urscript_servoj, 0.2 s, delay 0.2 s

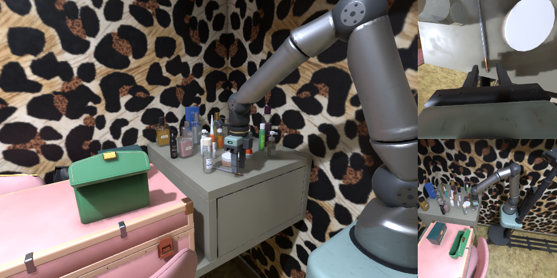R joints -28 16 -12 115 4 50 -7, 455 126 1012, 0 0 -100, 35 -94 0, 40. Torso joints 534. Base. Camera -104 602 1335, 81 -51 -29, -54 -84 -2
servoj([-0.4834, 0.2714, -0.2167, 2.0139, 0.0751, 0.8651, -0.1298])
rq_move(163)
set_torso([0.534])
set_base([0.000, 0.000, 0.0000])

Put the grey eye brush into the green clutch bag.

servoj([-0.4813, 0.2850, -0.2138, 2.0228, 0.0793, 0.8427, -0.1323])
